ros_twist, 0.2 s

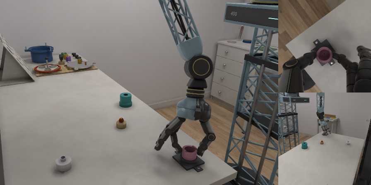R 501 208 50, 16 26 -95, 86 -51 1, 45, tips 0 -36 176, 30 106 170, 0 32 178, -30 106 170. Base. Camera 925 796 539, -34 -86 -38, -93 36 3

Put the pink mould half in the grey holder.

twist: {linear: {x: 0.000, y: 0.000, z: -0.006}, angular: {x: 0.00, y: 0.00, z: 0.00}}
gripper: {position: 0.030}
thumb: {thumb_x: 0.000, thumb_y: 0.000, thumb_z: 0.000}
index: {index_x: 0.000, index_y: 0.000, index_z: 0.000}
middle: {middle_x: 0.000, middle_y: 0.000, middle_z: 0.000}
ring: {ring_x: 0.000, ring_y: 0.000, ring_z: 0.000}
cmd_vel: {linear: {x: 0.000, y: 0.000}, angular: {z: 0.00}}
